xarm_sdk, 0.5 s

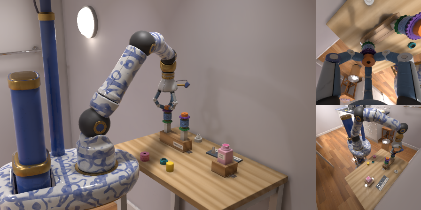R 468 288 170, 0 0 -100, -76 -65 0, 28, tips 0 -21 133, 20 11 133, -20 11 133. Base. Camera -187 -1230 725, 35 88 -31, 93 -37 0
arm.set_servo_cartesian([467.8, 288.4, 169.5, -179.9, 0.2, -49.3])
arm.set_gripper_position(169)
arm.move_thumb(0.0, -21.5, 133.0)
arm.move_index(19.5, 11.1, 132.8)
arm.move_middle(-19.5, 11.0, 132.8)
base.move(0.0, 0.0, 0.0)

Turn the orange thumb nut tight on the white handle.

arm.set_servo_cartesian([467.7, 289.1, 169.4, -179.9, 0.3, -61.3])
arm.set_gripper_position(57)
arm.move_thumb(0.0, -14.4, 128.8)
arm.move_index(7.9, 4.1, 126.2)
arm.move_middle(-8.4, 4.2, 126.3)
